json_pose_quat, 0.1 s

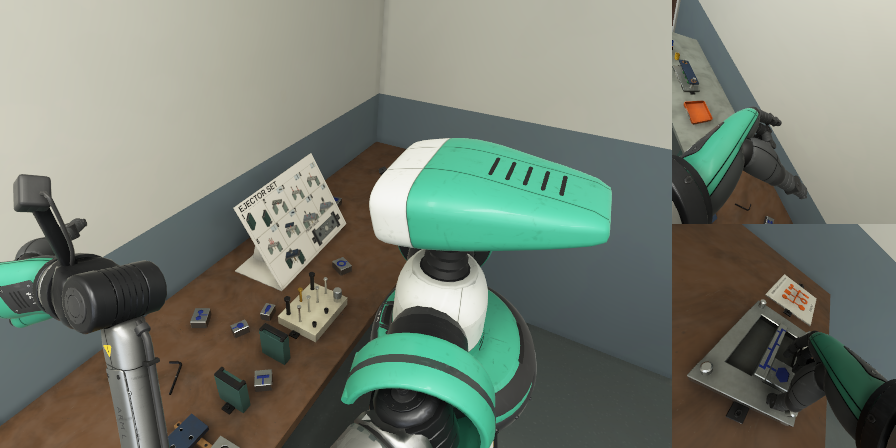R 173 -876 894, 10 -4 -99, -25 -97 2, 43, tips 15 8 125, 15 88 126, 6 44 75, -10 40 66, -22 39 59. L 494 269 1479, 65 -73 -21, -71 -68 18, 72, tips 15 12 123, 16 -105 124, 6 -43 75, -10 -40 66, -21 -39 60. Base. Camera 29 540 1789, 24 -78 -57, -96 -29 0
{"right": {"position": [0.173, -0.876, 0.894], "rotation": [0.016, 0.990, -0.127, 0.051], "gripper": 0.043, "thumb": [0.015, 0.008, 0.125], "index": [0.015, 0.088, 0.126], "middle": [0.006, 0.044, 0.075], "ring": [-0.010, 0.040, 0.066], "little": [-0.022, 0.039, 0.059]}, "left": {"position": [0.494, 0.269, 1.479], "rotation": [0.309, 0.738, -0.250, 0.545], "gripper": 0.072, "thumb": [0.015, 0.012, 0.123], "index": [0.016, -0.105, 0.124], "middle": [0.006, -0.043, 0.075], "ring": [-0.010, -0.040, 0.066], "little": [-0.021, -0.039, 0.060]}, "base": [0.000, 0.000, 0.000]}

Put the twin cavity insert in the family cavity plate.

{"right": {"position": [0.173, -0.876, 0.911], "thumb": [0.015, 0.007, 0.124], "index": [0.015, 0.087, 0.126], "middle": [0.006, 0.044, 0.074], "ring": [-0.010, 0.040, 0.065], "little": [-0.021, 0.039, 0.060]}, "left": {"gripper": 0.071, "index": [0.016, -0.106, 0.124]}}
